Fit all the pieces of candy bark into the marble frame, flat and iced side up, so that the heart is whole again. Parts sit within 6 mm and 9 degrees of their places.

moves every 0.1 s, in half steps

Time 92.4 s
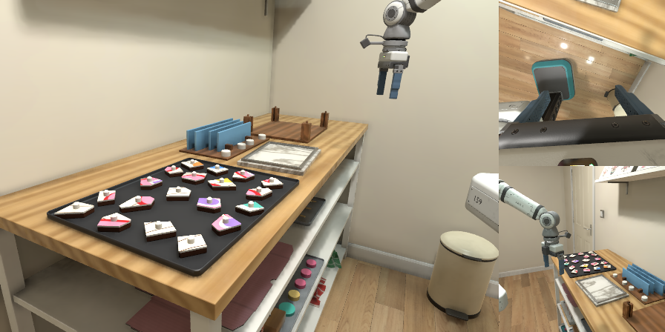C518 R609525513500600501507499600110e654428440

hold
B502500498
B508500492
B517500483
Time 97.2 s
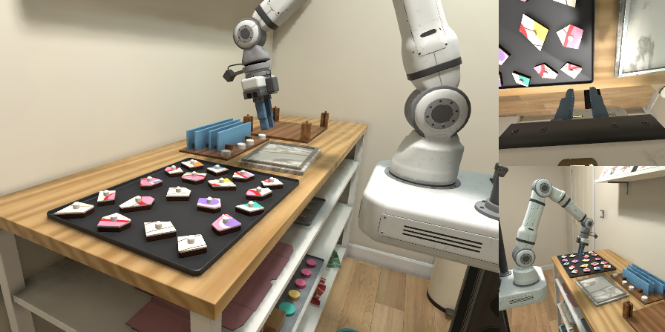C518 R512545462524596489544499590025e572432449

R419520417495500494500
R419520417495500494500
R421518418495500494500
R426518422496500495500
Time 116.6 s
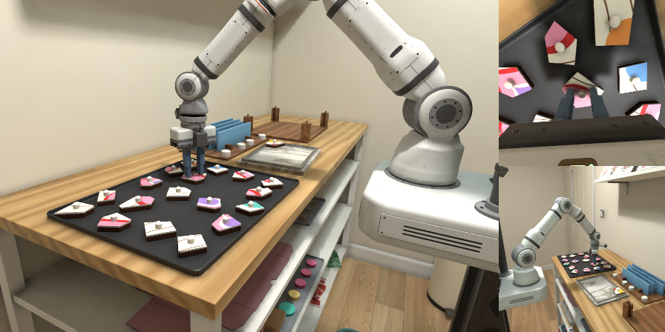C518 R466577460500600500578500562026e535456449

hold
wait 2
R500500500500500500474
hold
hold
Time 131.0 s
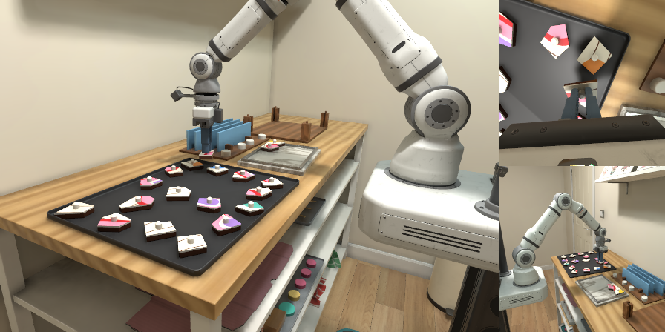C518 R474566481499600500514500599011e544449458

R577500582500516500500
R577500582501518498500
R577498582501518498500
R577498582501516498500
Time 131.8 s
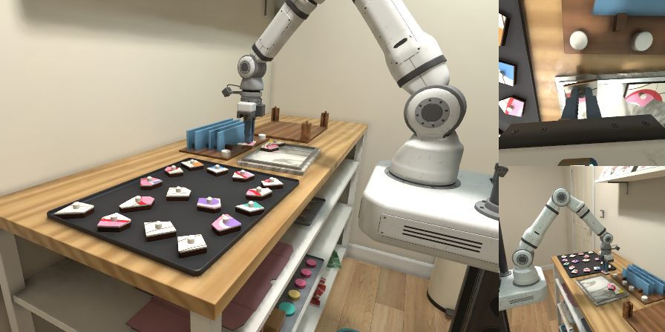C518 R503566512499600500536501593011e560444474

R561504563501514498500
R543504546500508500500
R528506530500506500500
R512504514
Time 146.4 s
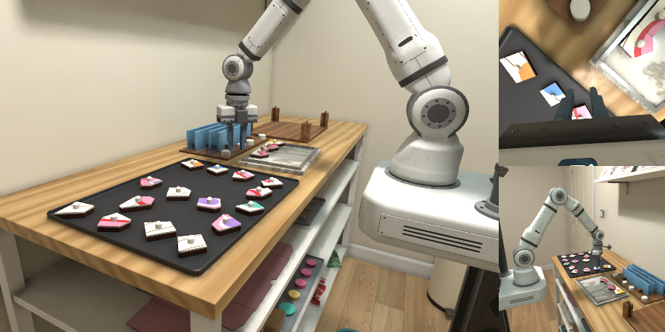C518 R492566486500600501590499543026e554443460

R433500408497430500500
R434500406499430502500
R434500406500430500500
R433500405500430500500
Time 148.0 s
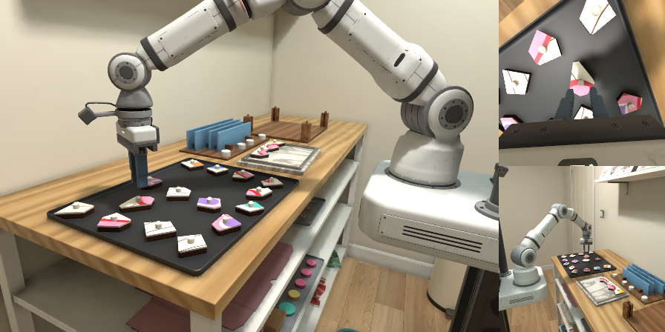C518 R443568418500600501439499579026e526468428

R496504495499496502500
R500502500
hold
hold
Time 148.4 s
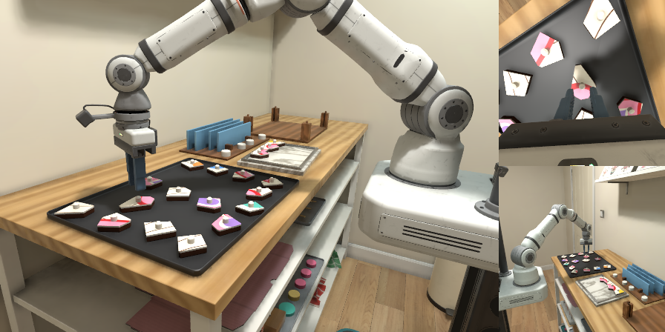C518 R443569417499600500437499578026e525468427

hold
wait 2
R500506500
R500512500
R500522500
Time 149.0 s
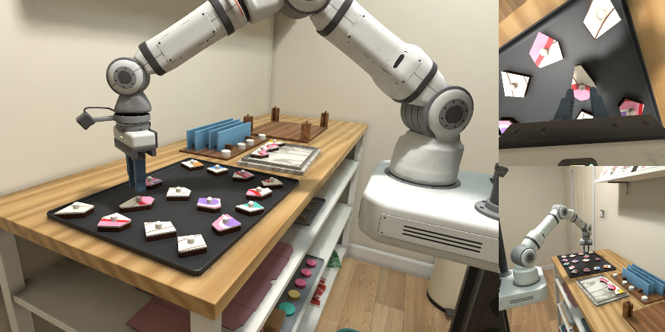C518 R442571417499600500437499578026e525469427

R498528499
R500530500
R500526500
R500516500
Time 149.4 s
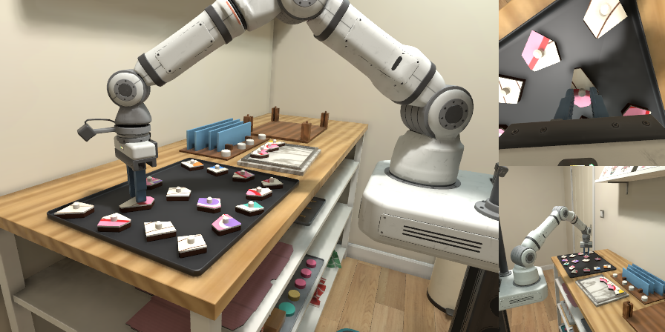C518 R442576417499600500437499578026e523471427

R500510500
hold
hold
hold
R500500500500500500474
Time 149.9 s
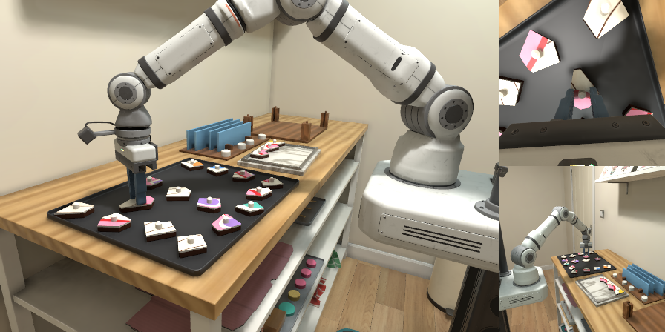C518 R442577417499600500437499578026e523472427

hold
hold
hold
hold
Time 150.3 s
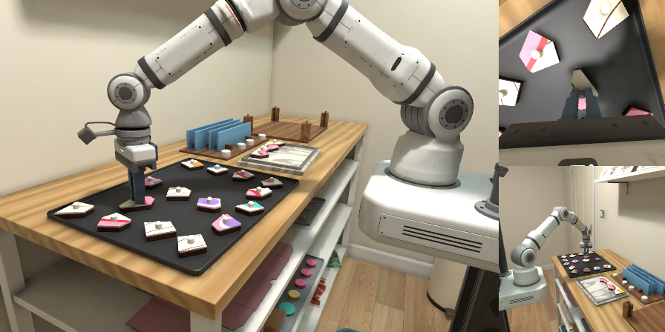C518 R442577417499600500437499578011e523472427

hold
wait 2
R501490498
R501480498
R502468501
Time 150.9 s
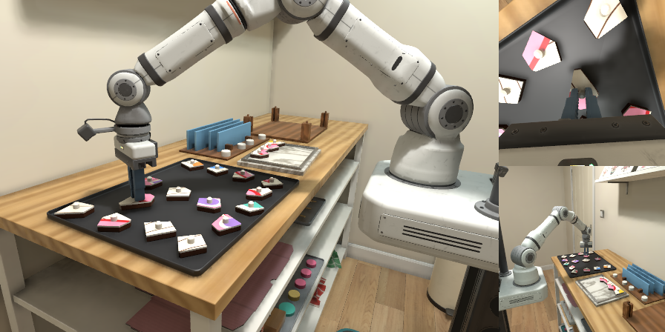C518 R442576417499600500437499578011e523471427

R502460504
R507456510500506500500
R516460522500514500500
R533470543500526500500
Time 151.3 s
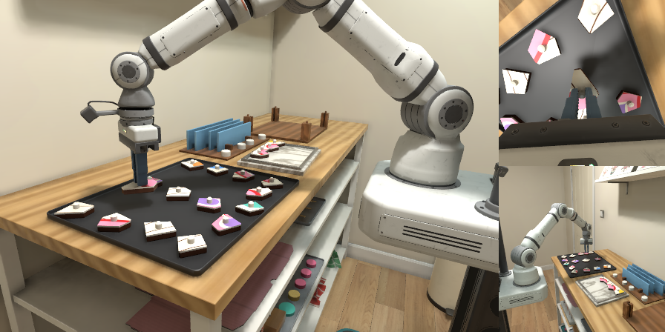C518 R445567420499600500442499582011e527466429

R549482562501538498500
R562492579500548497500
R567496588500554500500
R572500596500558500500
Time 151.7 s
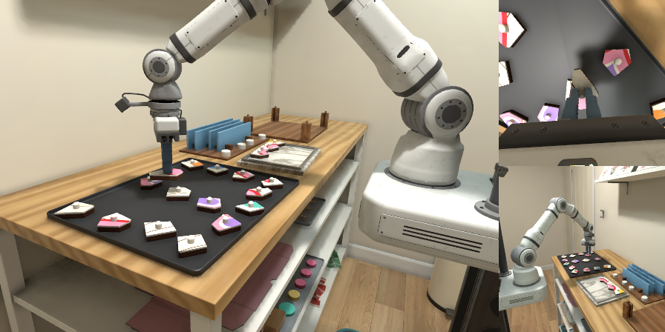C518 R457566436499600500473500596011e534457436

R573498597501560498500
R573500597501560498500
R574500595501558498500
R574498595500558500500
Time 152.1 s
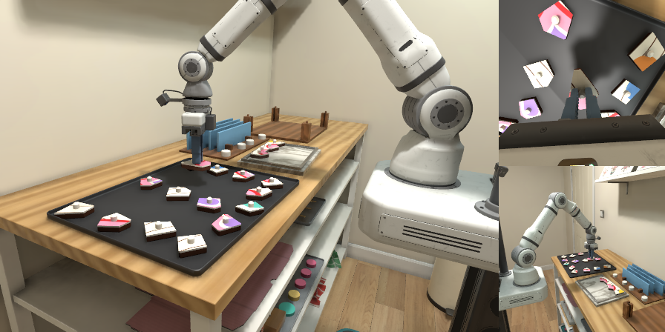C518 R471566456500600500514500599011e542449445

R572498596500558500500
R572498596501558498500
R573500597501558498500
R574498595500560500500
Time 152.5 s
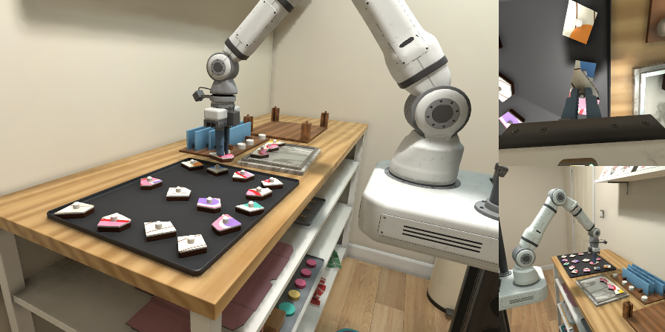C518 R486566476500600500553500585011e550444454

R574500595500560500500
R572498596501558498500
R572500596501558498500
R572498596501558498500
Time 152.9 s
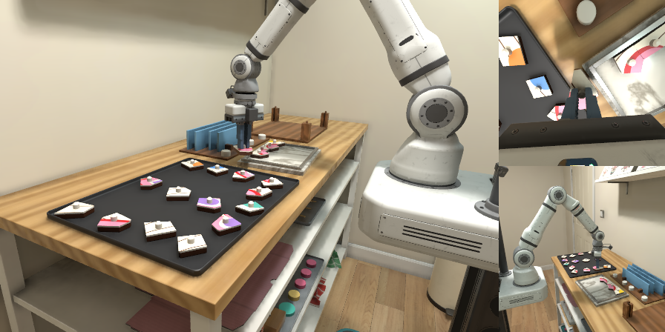C518 R500566495500600500583500556011e558441463

R572500596500558500500
R572500596501558498500
R574500595501558498500
R572498596503558500500
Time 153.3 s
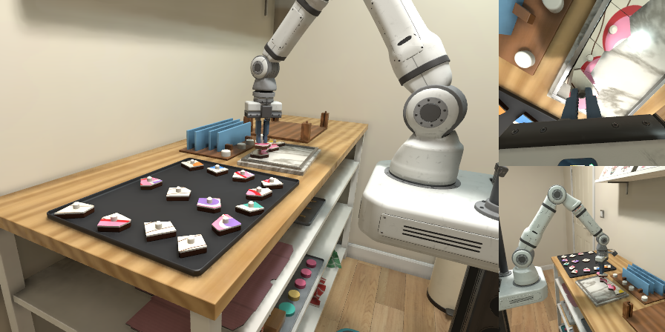C518 R515566514500600500598500518011e565441472

R572498596503560500500
R572500596501560498500
R571502593500558500500
R564502585500552500500
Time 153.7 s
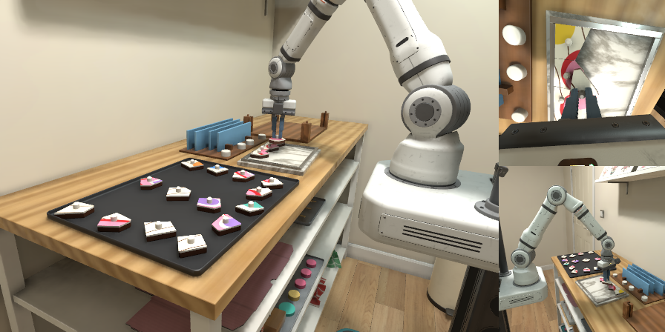C518 R529566534500600500597500477011e571442481

R555504574503544500500
R539506555501532498500
R524506535501520498500
R511504515500510500500
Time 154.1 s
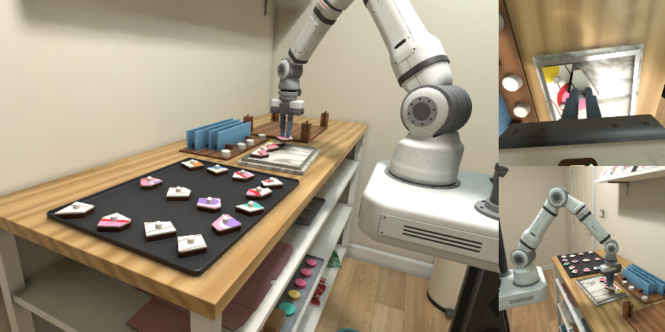C518 R537567544500600500591500458011e574444487

R504502505
hold
hold
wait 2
R500502500
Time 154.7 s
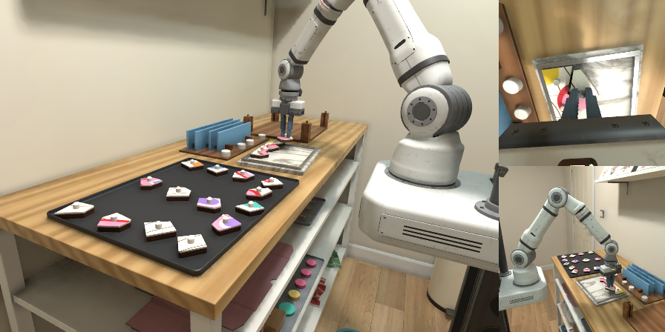C518 R537567544500600500590500457011e574444488

R500508500
R501512498
R501516498
R501518498
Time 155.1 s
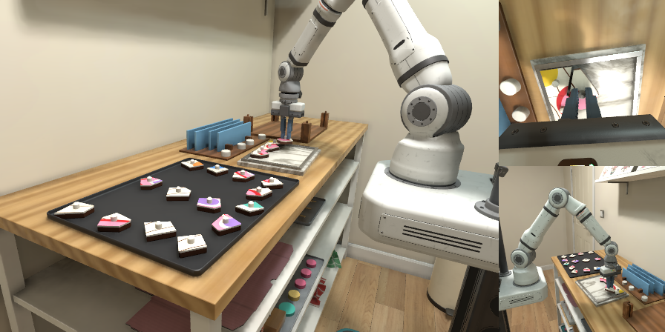C518 R537569544500600500590500457011e574445489

R500520500500502500500
R500518500
R499516502
R498512503
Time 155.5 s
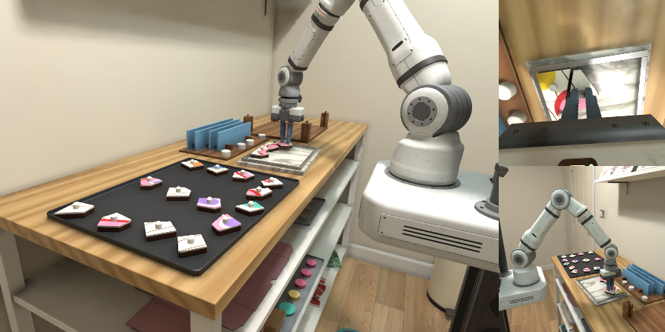C518 R537573544500600500590500456011e572447491

R497508505
R497506505
R498504503
hold
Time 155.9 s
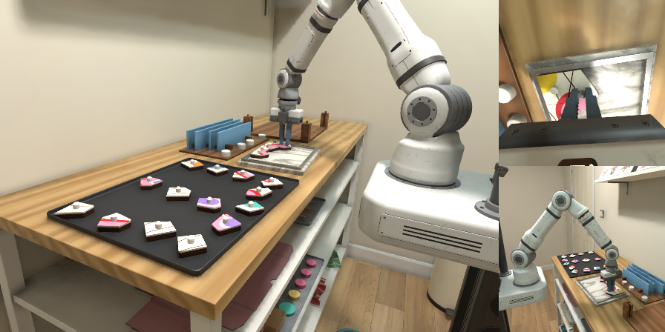C518 R536575545500600500590500456011e571448492

hold
R500500500500500500515
R500498500
hold
hold
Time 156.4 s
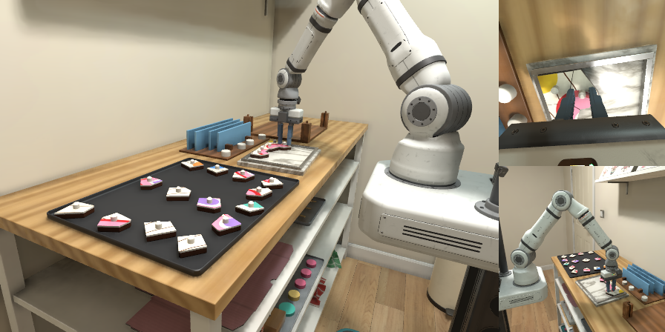C518 R536575545500600500590500456026e571448492

hold
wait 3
R500492500
R500484500
R500474497
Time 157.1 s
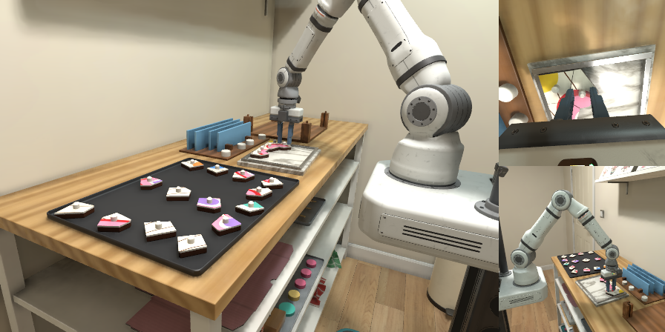C518 R536573545500600500590500456026e572447491

R499470494500498500500
R495470479
R492474463500496500500
R484482437500492500500
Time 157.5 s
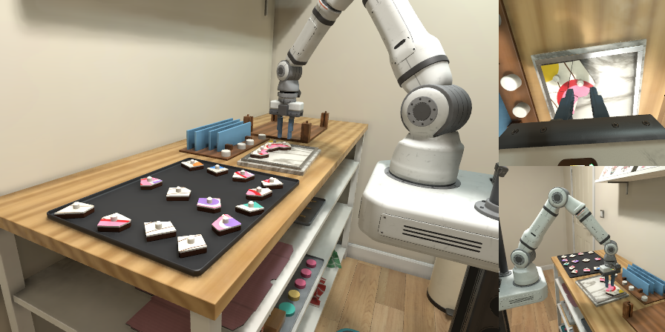C518 R535568541500600501591500458026e573444486

R479492416500490500500
R475498398500490500500
R473500390500488500500
R473498387500488500500
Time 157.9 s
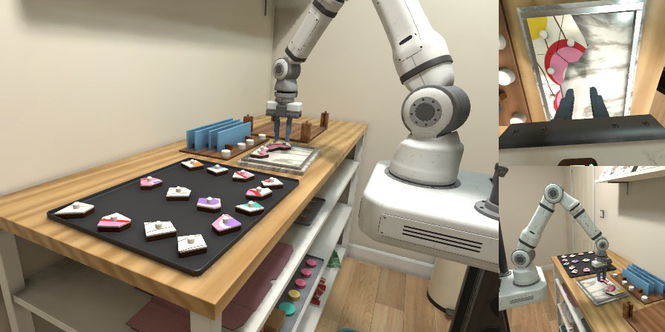C518 R531567525500600501593500464026e573439476

R471500386500488500500
R470500387497488500500
R471500386497486500500
R472500389499486502500
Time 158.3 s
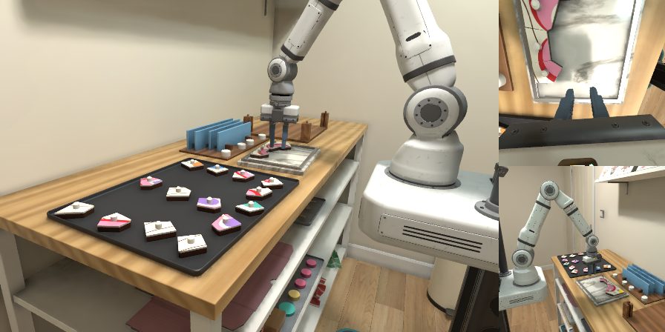C518 R525567499500600501596500473026e572435464

R471500386500488500500
R471498386498488499500
R471498386497488500500
R471500386499486502500
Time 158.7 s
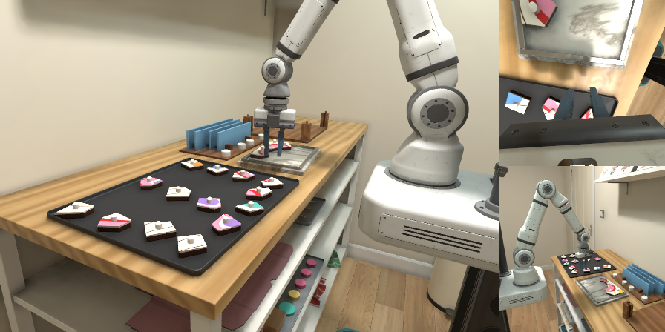C518 R519567476500600501598500482026e570433454

R470500387499486502500
R470500387498488499500
R470500387498488499500
R471500386497488500500
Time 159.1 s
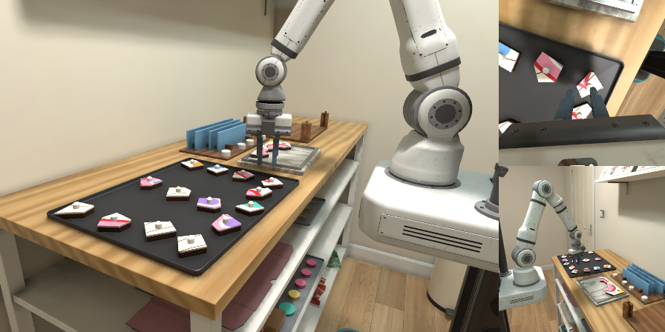C518 R514567456500600501599500489026e568433444

R470500385499488502500
R468500386499488502500
R469502389497486500500
R472506399497488500500
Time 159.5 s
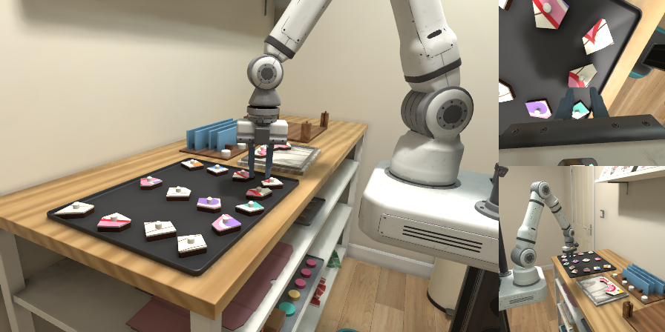C518 R508567430499600501600501500026e565434435

R476508414498490499500
R482508436498494499500
R488508459498496499500
R492506480499498502500
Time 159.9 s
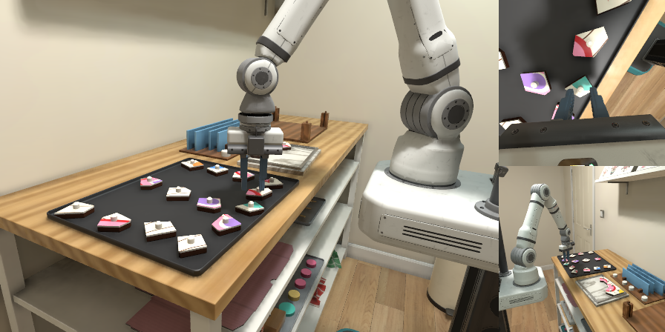C518 R504568416500600501600500505026e561437428

R499506492
hold
hold
hold
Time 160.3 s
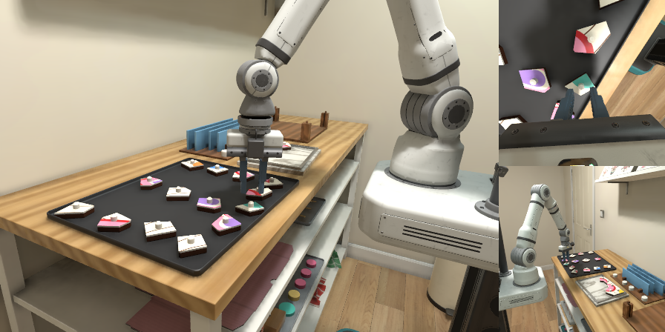C518 R504569415499600500600501505026e560437428

hold
R498506499
R498512499
R498522499
R500528500
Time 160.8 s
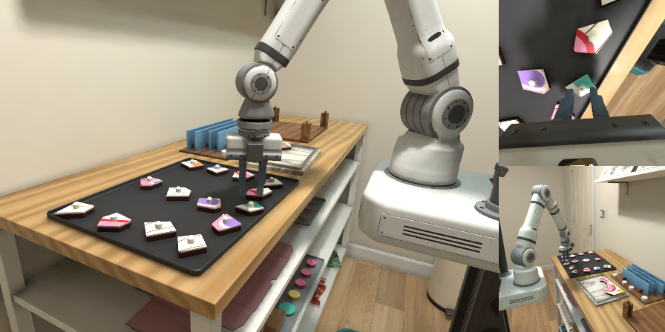C518 R504571415499600500600501505026e559438427

R500528500
R500524500
R500518500
R500512500
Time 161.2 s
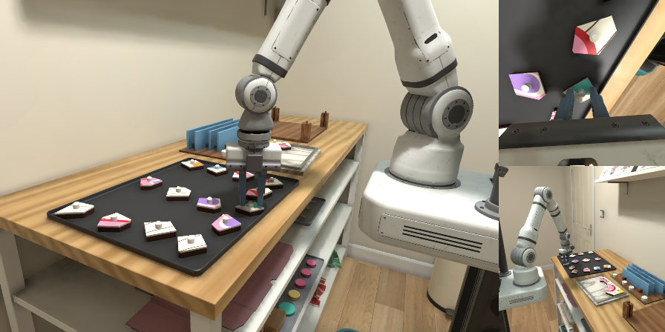C518 R504577415500600500600500505026e555440426

hold
hold
hold
R500500500500500500474
hold
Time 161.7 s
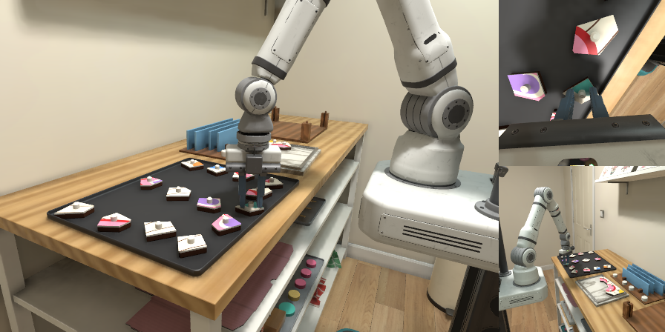C518 R504577415499600500600501505025e554441426

hold
hold
hold
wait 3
R500490500
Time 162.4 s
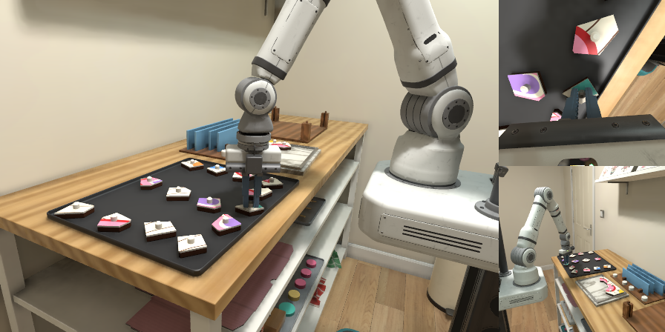C518 R504577415499600500600501505011e554441426

R500482500
R500468500
R500460503500498500500
R502458511500490500500
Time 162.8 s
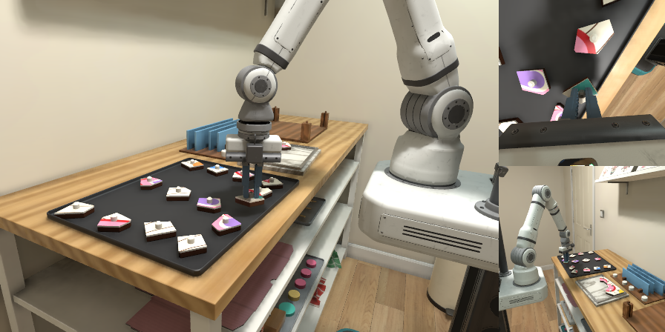C518 R504571415499600500600501506011e558438427

R503462527500482500500
R504472550500466500500
R503484571500450500500
R503494591500436500500
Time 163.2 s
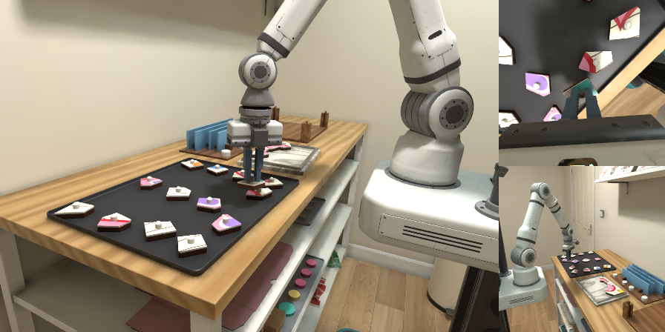C518 R504566426499600500594501533011e563435432

R505498602501428498500
R505500610501422498500
R507500611501420498500
R506500612500420500500
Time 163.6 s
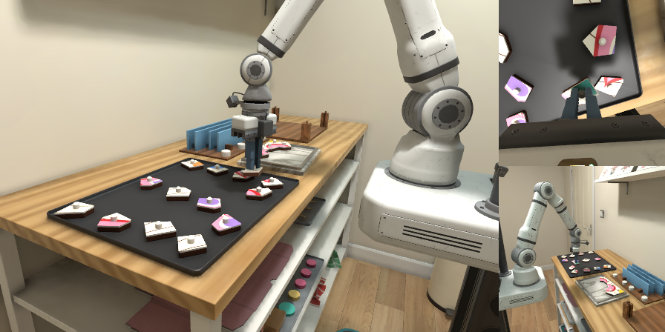C518 R505566448500600499564501577011e564435441

R506500612502420501500
R506500612502420501500
R507500611503420500500
R504500611503420500500
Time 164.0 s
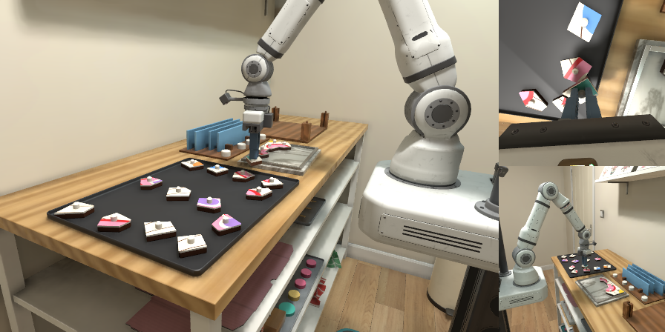C518 R506566471500600500514500599011e564436451

R504500611503420500500
R504500611500422500500
R505502610500424500500
R505504600502430501500
